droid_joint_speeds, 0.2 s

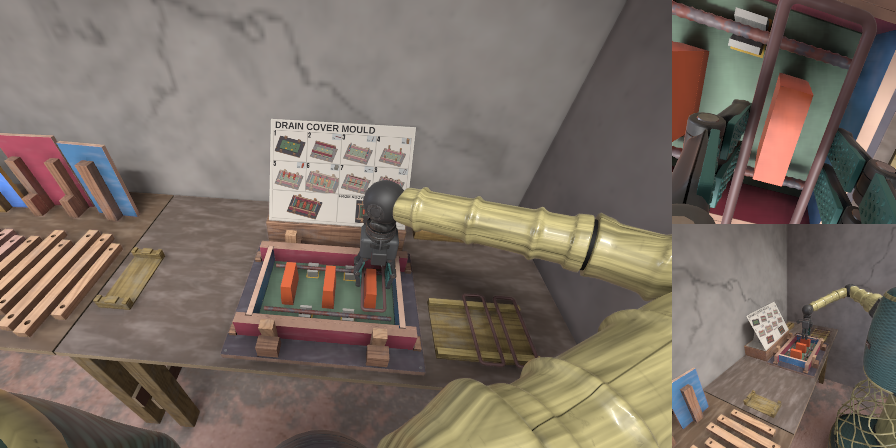R joints 114 84 54 127 -96 -79 61, 522 -441 879, -1 0 -100, -31 -95 0, 59. Torso joints 649. Base. Camera 66 -222 1492, 72 -19 -67, -23 -97 3

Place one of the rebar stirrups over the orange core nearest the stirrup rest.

[-0.08, -0.09, -0.08, -0.03, -0.08, 0.15, 0.06, 0.51, 0.000, 0.000, 0.000, 0.00]
